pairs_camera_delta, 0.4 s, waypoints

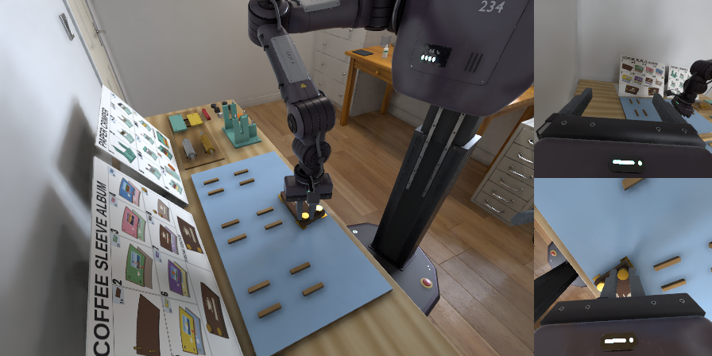R 103 97 696, 4 77 64, -100 7 -3, 20. L 375 101 329, -98 18 -6, -17 -73 66, 110. Base. Camera 571, -3 -77 -64

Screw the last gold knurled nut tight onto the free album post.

R: position x=+0 y=+0 z=+1 rotation rx=+1.7 ry=+37.6 rz=+31.6 grip=-6 | L: position x=+0 y=+0 z=+0 | base forward=+0 left=+0 turn_left=+0.0
